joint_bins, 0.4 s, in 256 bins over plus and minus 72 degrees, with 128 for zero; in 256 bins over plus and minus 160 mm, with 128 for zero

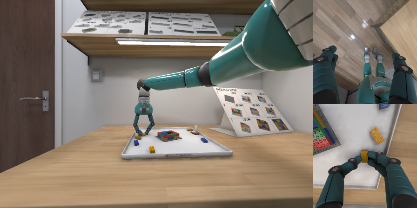R joints 94 80 -67 81 94 -86 -31, 570 -396 22, 0 1 -100, 58 82 1, 12, tips 0 -15 146, 12 14 147, -12 13 147. L joints 138 69 -85 103 -63 95 -26, 470 156 219, 0 0 -100, 0 -100 0, 126, tips 0 75 145, 12 -74 147, -12 -74 147. Torso joints 385. Base. Head -46 0. Camera 158 -65 162, 70 -72 0, -72 -70 0

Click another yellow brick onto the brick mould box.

133 137 127 136 133 125 122 0 128 128 128 128 128 128 128 128 128 128 128 128 128 128 128 128 255 128 128 128 128 128 128 128 128 128 127 128 128 128 128 128
